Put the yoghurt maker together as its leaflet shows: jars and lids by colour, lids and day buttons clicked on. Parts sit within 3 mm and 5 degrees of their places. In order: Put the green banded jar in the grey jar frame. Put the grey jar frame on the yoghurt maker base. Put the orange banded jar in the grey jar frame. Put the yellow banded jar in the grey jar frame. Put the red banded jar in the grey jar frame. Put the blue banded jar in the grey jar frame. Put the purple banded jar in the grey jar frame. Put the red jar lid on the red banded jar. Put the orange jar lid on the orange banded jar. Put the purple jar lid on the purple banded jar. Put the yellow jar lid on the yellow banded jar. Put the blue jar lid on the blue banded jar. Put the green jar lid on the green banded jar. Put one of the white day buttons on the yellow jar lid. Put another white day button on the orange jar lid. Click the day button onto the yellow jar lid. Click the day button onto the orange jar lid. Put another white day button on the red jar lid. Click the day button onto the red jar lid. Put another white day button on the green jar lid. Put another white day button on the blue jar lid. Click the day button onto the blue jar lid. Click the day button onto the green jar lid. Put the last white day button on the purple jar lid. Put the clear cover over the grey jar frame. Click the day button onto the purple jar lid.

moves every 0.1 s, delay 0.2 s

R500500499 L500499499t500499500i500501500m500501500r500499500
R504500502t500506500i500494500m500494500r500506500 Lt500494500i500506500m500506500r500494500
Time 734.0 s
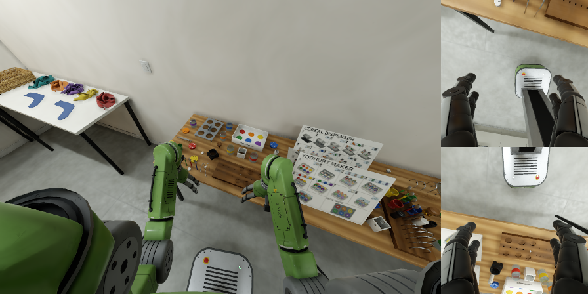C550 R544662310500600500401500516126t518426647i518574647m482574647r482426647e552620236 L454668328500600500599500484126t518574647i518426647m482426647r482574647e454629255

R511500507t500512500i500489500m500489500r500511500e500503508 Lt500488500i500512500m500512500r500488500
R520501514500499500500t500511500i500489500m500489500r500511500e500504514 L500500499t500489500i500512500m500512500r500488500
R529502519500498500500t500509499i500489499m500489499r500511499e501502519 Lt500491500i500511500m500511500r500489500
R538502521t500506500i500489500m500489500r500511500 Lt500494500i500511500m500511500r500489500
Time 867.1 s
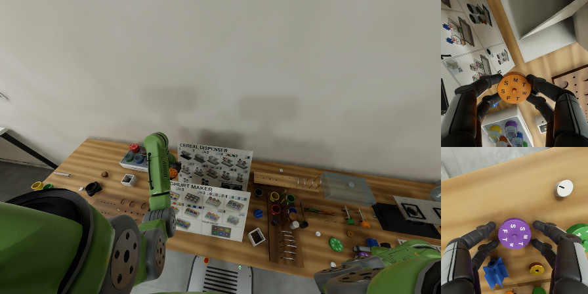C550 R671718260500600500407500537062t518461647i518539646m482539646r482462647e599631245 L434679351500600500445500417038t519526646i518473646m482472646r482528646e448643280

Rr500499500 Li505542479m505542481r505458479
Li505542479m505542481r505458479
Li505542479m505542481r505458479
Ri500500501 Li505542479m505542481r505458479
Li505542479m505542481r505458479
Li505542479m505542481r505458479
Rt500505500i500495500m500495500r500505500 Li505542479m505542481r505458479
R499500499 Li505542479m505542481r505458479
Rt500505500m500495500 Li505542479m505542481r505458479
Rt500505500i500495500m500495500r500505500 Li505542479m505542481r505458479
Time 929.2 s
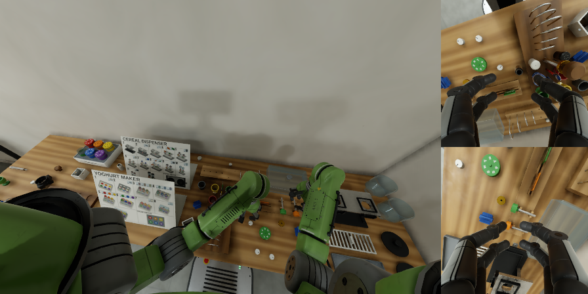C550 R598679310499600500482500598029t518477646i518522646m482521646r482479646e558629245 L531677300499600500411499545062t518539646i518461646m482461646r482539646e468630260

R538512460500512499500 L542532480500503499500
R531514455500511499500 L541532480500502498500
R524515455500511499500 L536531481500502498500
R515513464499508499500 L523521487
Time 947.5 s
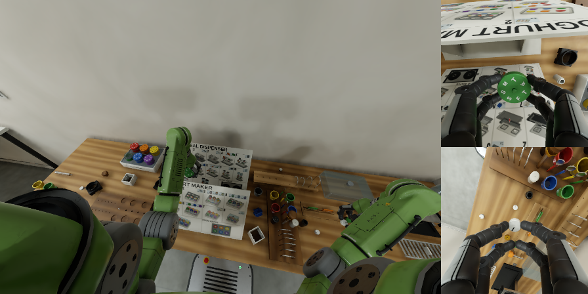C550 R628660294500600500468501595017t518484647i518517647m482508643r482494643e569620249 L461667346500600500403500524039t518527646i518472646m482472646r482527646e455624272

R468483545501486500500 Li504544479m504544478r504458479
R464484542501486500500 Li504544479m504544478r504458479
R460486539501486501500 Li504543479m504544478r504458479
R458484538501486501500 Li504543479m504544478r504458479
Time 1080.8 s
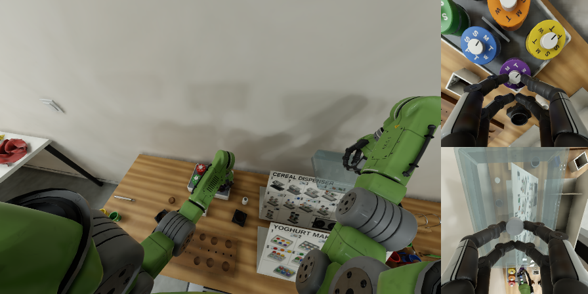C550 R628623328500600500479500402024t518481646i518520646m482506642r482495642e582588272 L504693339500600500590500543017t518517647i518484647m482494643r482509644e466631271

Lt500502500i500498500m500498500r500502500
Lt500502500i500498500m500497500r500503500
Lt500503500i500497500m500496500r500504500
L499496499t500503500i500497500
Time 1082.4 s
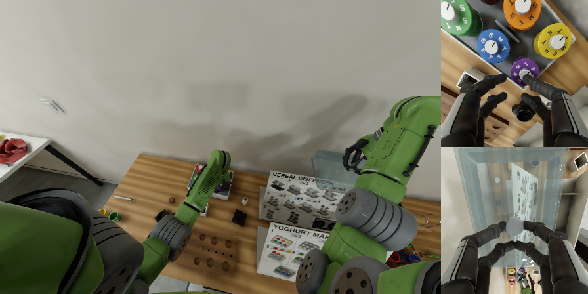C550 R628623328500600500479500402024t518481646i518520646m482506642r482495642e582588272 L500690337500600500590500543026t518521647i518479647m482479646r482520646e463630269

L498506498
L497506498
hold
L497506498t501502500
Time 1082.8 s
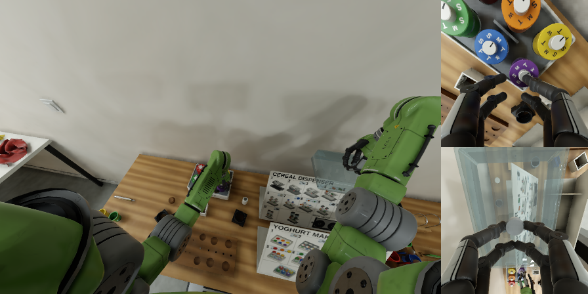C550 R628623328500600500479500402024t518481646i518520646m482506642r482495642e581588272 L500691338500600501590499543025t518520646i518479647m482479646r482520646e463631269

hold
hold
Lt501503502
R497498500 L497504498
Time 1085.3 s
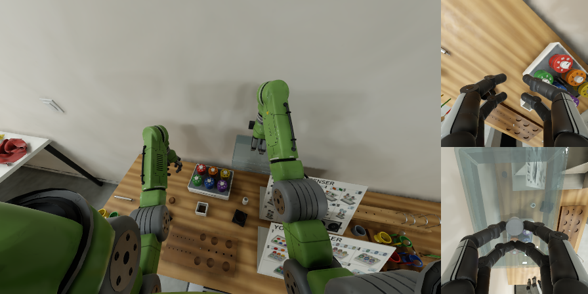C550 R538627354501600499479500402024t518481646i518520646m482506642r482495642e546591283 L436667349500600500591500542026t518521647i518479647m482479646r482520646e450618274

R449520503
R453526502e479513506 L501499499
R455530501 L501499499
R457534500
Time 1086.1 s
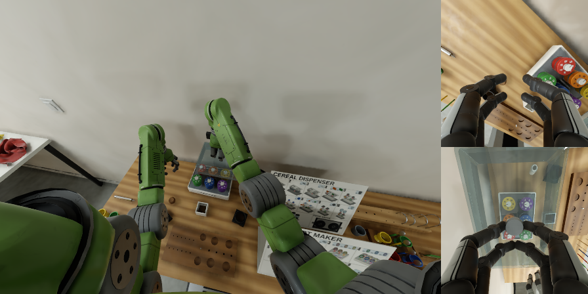C550 R497646358501600499479500402024t518481646i518520646m482506642r482495642e527600289 L434666350500600500591500543026t518521647i518479647m482479646r482520646e450617274

R493510499
R497506499
R495511498
R490521498
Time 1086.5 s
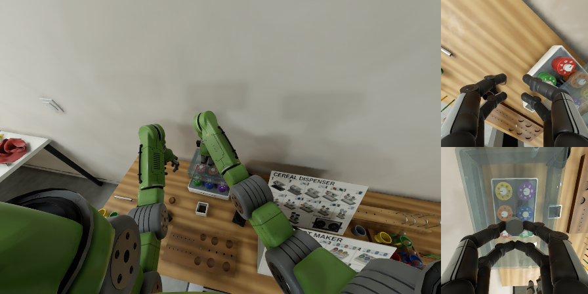C550 R487658357501600500478500402024t518481646i518520646m482506642r482495642e523606289 L435666349500600500591500543026t518521647i518479647m482479646r482520646e450617274

R488527499
R491520498
R497506499
hold
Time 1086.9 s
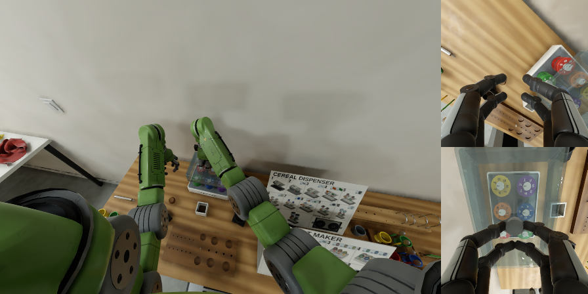C550 R482668357501600500478500402024t518481646i518520646m482506642r482495642e520609290 L434666350500600500591500543026t518521647i518479647m482479646r482520646e450617275

hold
hold
hold
hold
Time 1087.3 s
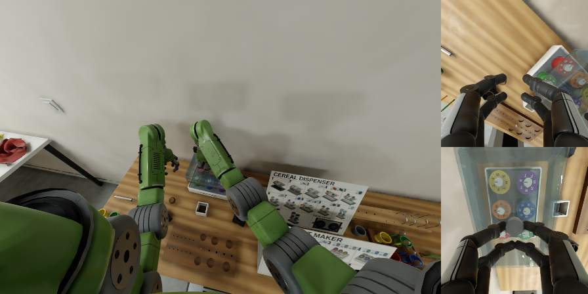C550 R482668357501600500478500402024t518481646i518520646m482506642r482495642e520609290 L435666350500600500591500543026t518521647i518479647m482479646r482520646e450617274

hold
hold
hold
R503498498 L502498498
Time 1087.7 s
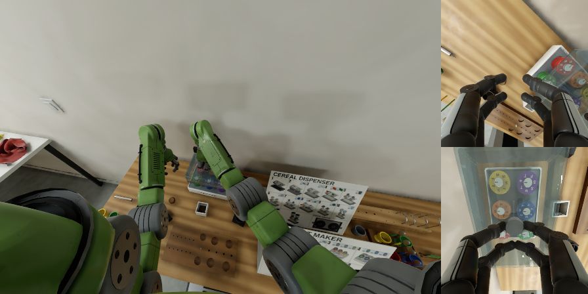C550 R482668357501600500478500402024t518481646i518520646m482506642r482495642e520609290 L435666350500600500591500543026t518521647i518479647m482479646r482520646e450617274

L503498498
hold
hold
hold
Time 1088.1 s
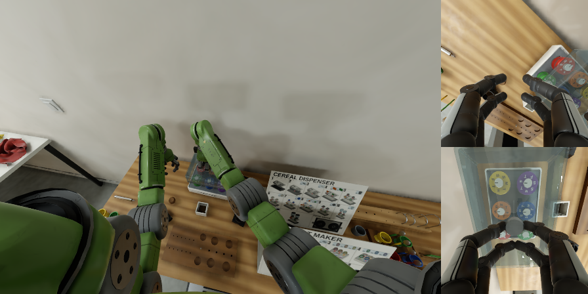C550 R482668357501600500478500402024t518481646i518520646m482506642r482495642e521609290 L435666349500600500591500543026t518521647i518479647m482479646r482520646e450617274

R502505499
R502513499500501500500
R503520499
R503523499
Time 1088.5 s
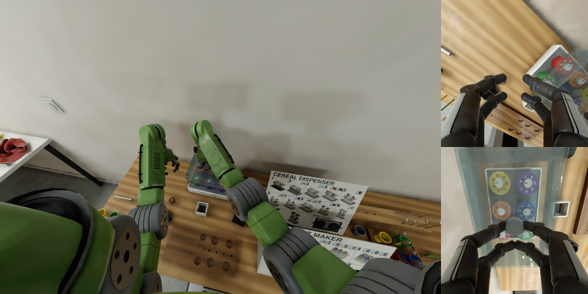C550 R483670357501600500478500402024t518481646i518520646m482506642r482495642e521610290 L435666350500600500591500543026t518521647i518479647m482479646r482520646e450617274

R502524499500501501500
R502521499
R502515499
R501509498
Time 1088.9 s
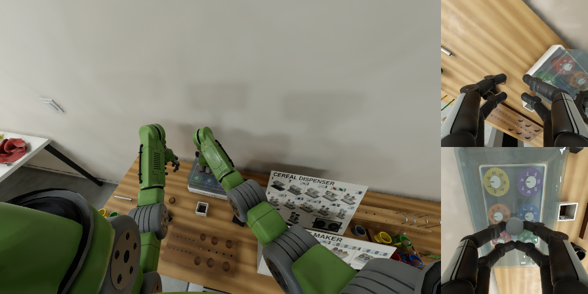C550 R483680358500600500477500403024t518481646i518520646m482506642r482495642e521614290 L435666349500600500591500543026t518521647i518479647m482479646r482520646e450617274

R501504499
R501501499
hold
hold
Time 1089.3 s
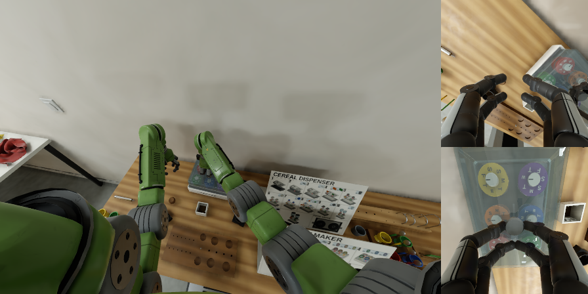C550 R483685358500600500477500403024t518481646i518520646m482506642r482495642e521615290 L435666349500600500591500543026t518521647i518479647m482479646r482520646e450617274

hold
hold
hold
R500499498
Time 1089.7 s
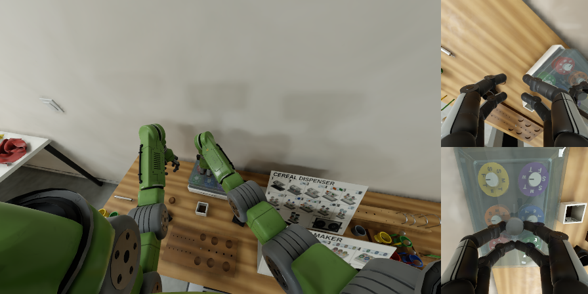C550 R483685358500600500477500403024t518481646i518520646m482506642r482495642e521615290 L435666349500600500591500543026t518521647i518479647m482479646r482520646e450617274

R499500498
R499501498
R500501499
R501502499
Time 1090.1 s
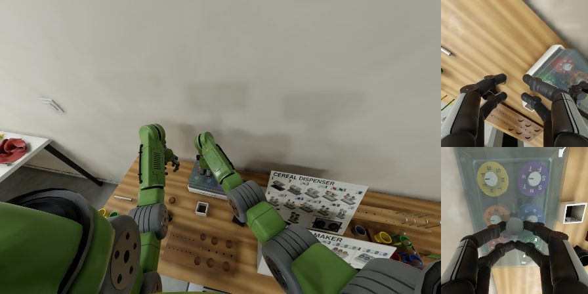C550 R483685357500600500477500403024t518481646i518520646m482506642r482495642e521615290 L435666349500600500591500543026t518521647i518479647m482479646r482520646e450617274

R502502499
R502502498
R501501498
R501501498
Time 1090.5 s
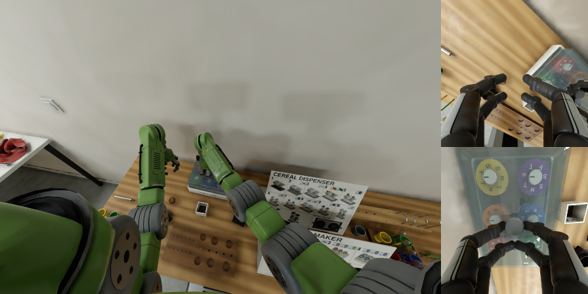C550 R483687358500600500477500403023t518480647i518520646m482506642r482495642e521615290 L435666349500600500591500543026t518521647i518479647m482479646r482520646e450617274

hold
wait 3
R501498499
R501495499
R501493499
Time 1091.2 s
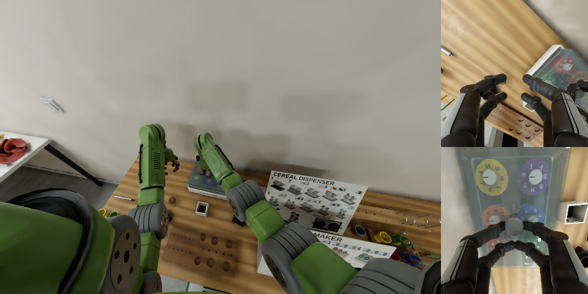C550 R483687358500600500477500403023t518480647i518519646m482506642r482495642e521615291 L435666350500600500591500543026t518521647i518479647m482479646r482520646e450617275

R501492499
R501494498
hold
hold
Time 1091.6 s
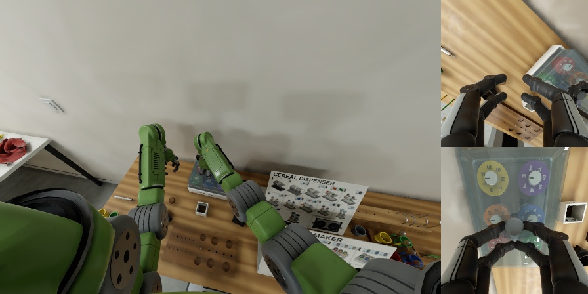C550 R483685358500600500477500403023t518480647i518519646m482506642r482495642e521615290 L435666349500600500591500543026t518521647i518479647m482479646r482520646e450617274

hold
hold
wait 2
R502498500
R502500501
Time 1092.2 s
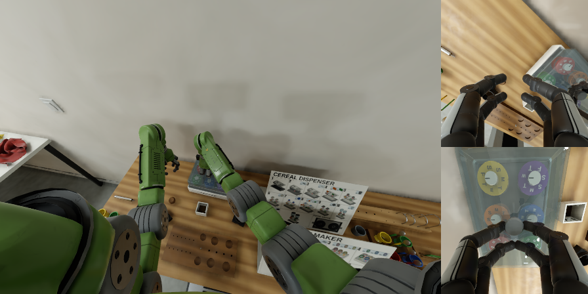C550 R483685358500600500477500403023t518480647i518519646m482506642r482495642e521615290 L435666349500600500591500543026t518521647i518479647m482479646r482520646e450617274

R501501501
R501502499
R501502499
R501503498
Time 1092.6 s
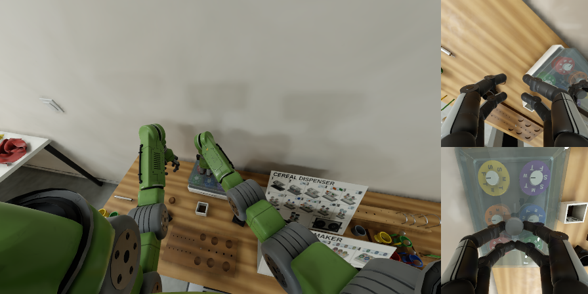C550 R483686358500600500477500403023t518480647i518519646m482506642r482495642e521614291 L435666349500600500591500543026t518521647i518479647m482479646r482520646e450617274

R501501499
R501500499
hold
hold
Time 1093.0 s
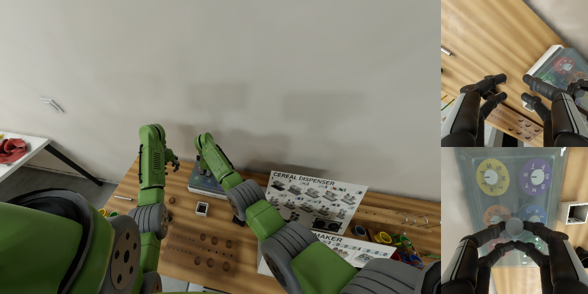C550 R483687358500600500477500403023t518480647i518520646m482506642r482495642e521615291 L435666349500600500591500543026t518521647i518479647m482479646r482520646e450617274

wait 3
R501500498t500509497i500487496m500495498r500505498
Rt501500500i500499500m500499500r500501500
Rt500499500i500501500m500501500r500499500
Rt500498500i500501500m500502500r500498500
Rt500498500i500501500m500502500r500498500
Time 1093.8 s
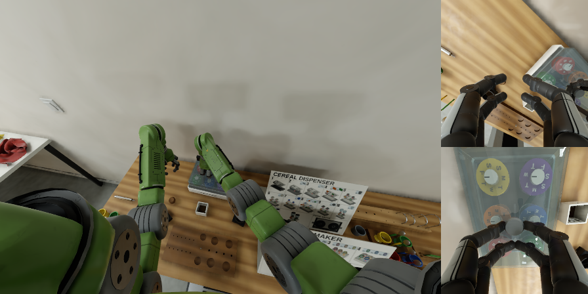C550 R483687358500600500477500403027t519479647i518522647m482508642r482493642e521615291 L435666350500600500591500543026t518521647i518479647m482479646r482520646e450617275

Rt500498500i500502500m500503500r500497500
R501499499t500492500i500509500m500514503r500485503
R501498499t500487500i500514500m500522504r500477504
R501495499t500483500i500518500m500526504r500473504
R501491498t500486500i500515500m500523502r500477502
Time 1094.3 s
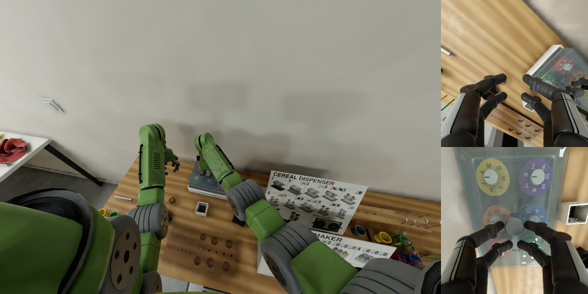C550 R483687358500600500477500403037t519473647i518527647m482515644r482486644e521615291 L435666350500600500591500543026t518521647i518479647m482479646r482520646e450617274

R501484498i500509500
R500478497m500508500r500492500
R499473491i500501500m500504500r500496500
R498469484
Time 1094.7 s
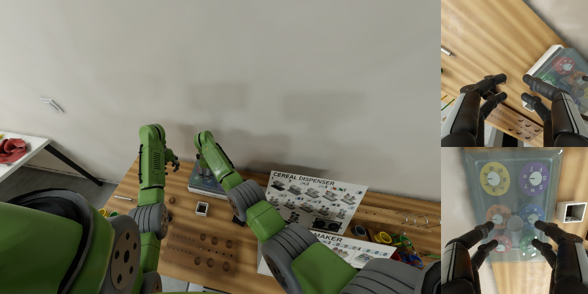C550 R483682358500600500477500403070t519457647i518543647m482541647r482459647e521614290 L435666350500600500591500543026t518521647i518479647m482479646r482520646e450617274

R497466476
R497467471
R498475475
R499484482
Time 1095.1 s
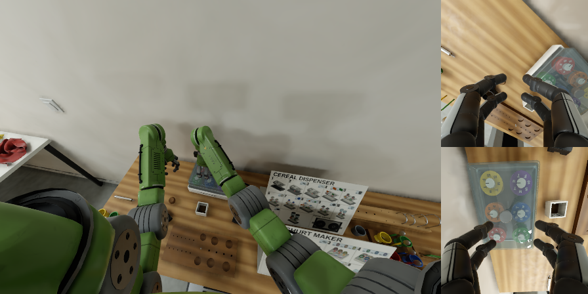C550 R482670351499600501477501403070t519457647i518543647m482543647r482458647e522614286 L435666349500600500591500543026t518521647i518479647m482479646r482520646e450617274

R498484483
R497482481
R498486486
hold
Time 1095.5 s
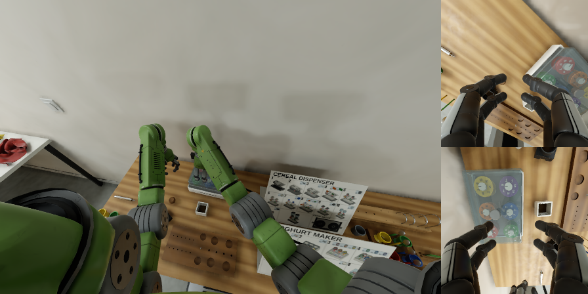C550 R481661343499600501477500403070t519457647i518543647m482543647r482458647e523614279 L435666350500600500591500543026t518521647i518479647m482479646r482520646e450617275

hold
hold
hold
hold
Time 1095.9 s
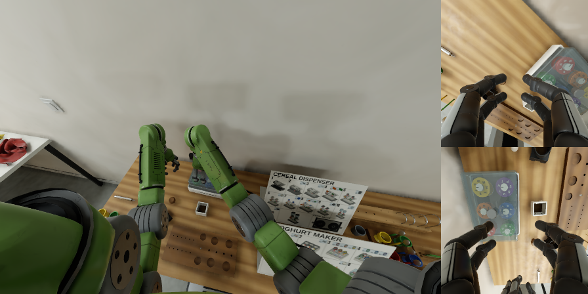C550 R480660341500600500477500403070t519457647i518543647m482543647r482458647e523613278 L435666350500600500591500543026t518521647i518479647m482479646r482520646e450617275

hold
R501500498
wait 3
R507498496
R514497493
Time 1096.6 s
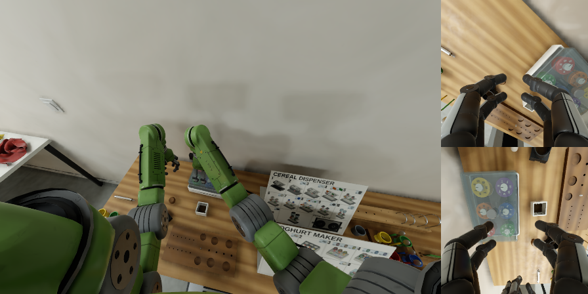C550 R480660341500600500477500403070t519457647i518543647m482543647r482458647e523613278 L435666350500600500591500543026t518521647i518479647m482479646r482520646e450617275

R523495490
R530494489
R535494487
R536495486
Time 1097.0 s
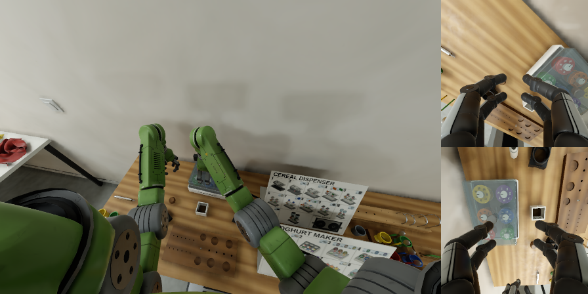C550 R489659338499600500477500403070t519457647i518543647m482543647r482457647e528615274 L435666350500600500591500543026t518521647i518479647m482479646r482520646e450617275

R525497490
R512498495
R507498497
R510498496
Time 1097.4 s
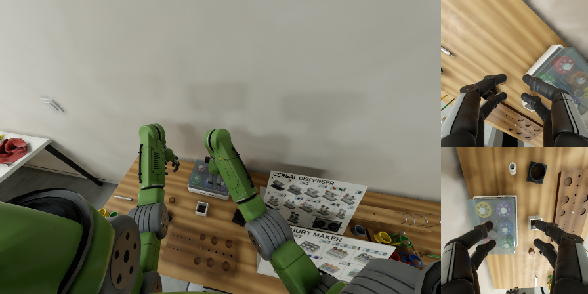C550 R498657335499600500477500403070t519457647i518543647m482543647r482457647e533616269 L435666350500600500591500543026t518521647i518479647m482479646r482520646e449617275

R518498492
R523496490
R517497491
hold
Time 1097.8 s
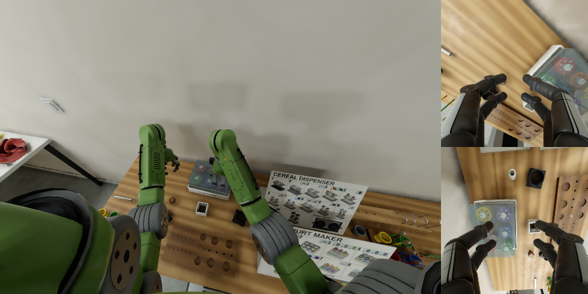C550 R505656332500600500477500403070t519457647i518543647m482543647r482457647e538616265 L435666350500600500591500543026t518521647i518479647m482479646r482520646e450617275

hold
hold
hold
hold
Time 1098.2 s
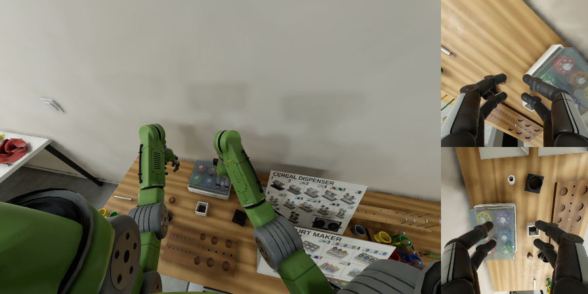C550 R506656332500600500477500403070t519457647i518543647m482543647r482457647e538616265 L435666350500600500590500543026t518521647i518479647m482479646r482520646e449617275

hold
hold
hold
hold
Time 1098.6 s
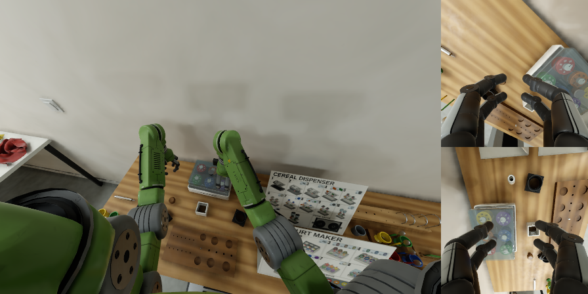C550 R506656331500600500477500403070t519457647i518543647m482543647r482457647e538616264 L435666350500600500591500543026t518521647i518479647m482479646r482520646e450617275

hold
hold
hold
hold
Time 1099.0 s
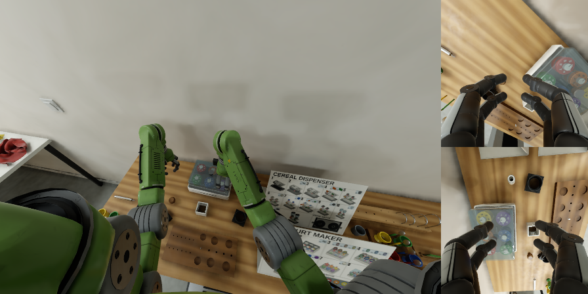C550 R506656332500600500477500403070t519457647i518543647m482543647r482457647e538616264 L435666350500600500591500543026t518521647i518479647m482479646r482520646e450617275

hold
hold
hold
hold
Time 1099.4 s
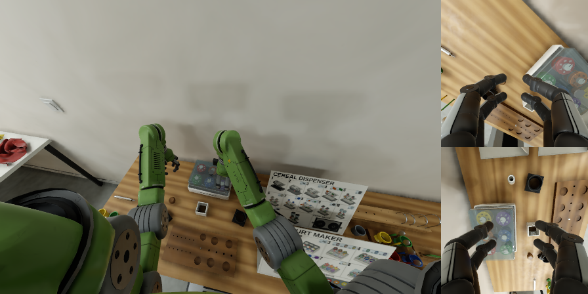C550 R506656332500600500477500403070t519457647i518543647m482543647r482457647e538616264 L435666350500600500591500543026t518521647i518479647m482479646r482520646e450617275

done
